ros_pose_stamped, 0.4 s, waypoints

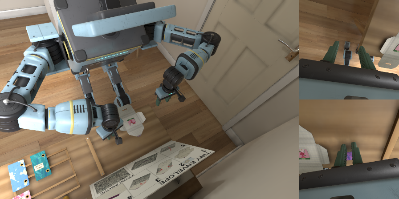R 472 -139 12, 0 0 -100, 24 -97 0, 14. L 437 173 61, 0 -1 -100, 0 -100 1, 50. Base. Camera 773 -260 839, -40 40 -83, 50 85 17
right_pose: {position: {x: 0.4721, y: -0.1386, z: 0.0119}, orientation: {x: -0.993, y: -0.119, z: 0.000, w: 0.000}}
right_gripper: {position: 0.0139}
left_pose: {position: {x: 0.4375, y: 0.1731, z: 0.0613}, orientation: {x: 1.000, y: -0.001, z: -0.001, w: 0.003}}
left_gripper: {position: 0.0505}
base: {forward: 0.0000, left: 0.0000, turn_left: 0.000}

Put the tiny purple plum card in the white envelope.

right_pose: {position: {x: 0.4194, y: -0.1494, z: 0.0110}, orientation: {x: -1.000, y: 0.001, z: -0.001, w: 0.000}}
left_pose: {position: {x: 0.4374, y: 0.1731, z: 0.0611}, orientation: {x: 1.000, y: -0.001, z: -0.002, w: 0.003}}
base: {forward: 0.0001, left: 0.0000, turn_left: 0.000}
